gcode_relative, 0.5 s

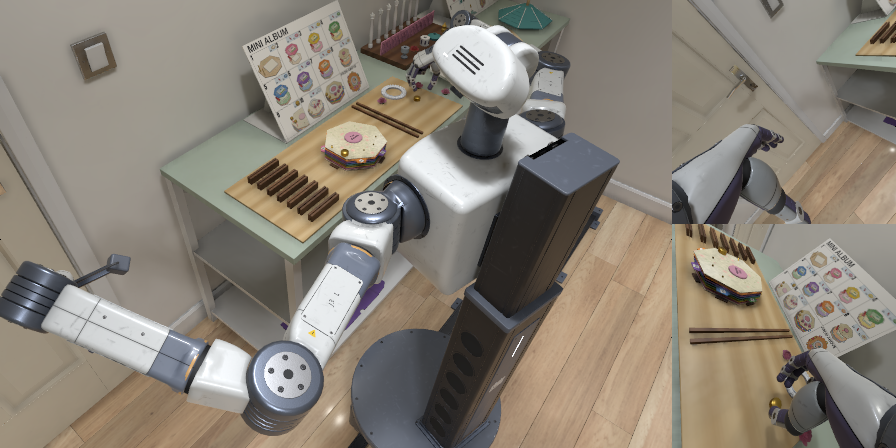R 620 -444 75, 0 0 -100, 55 83 0, 34, tips 15 22 124, 24 71 125, 6 71 126, -10 40 67, -22 39 60. L 229 703 223, 0 0 -100, -100 0 0, 96, tips 15 12 123, 21 -106 124, 4 -106 125, -13 -107 122, -28 -104 102. Base. Camera -375 632 925, 56 -41 -72, -58 -81 1

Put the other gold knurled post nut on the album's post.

T1 G91 G1 X18.0 Y-5.8 Z-4.8 A0.0 B0.0 C-0.9 S34.3
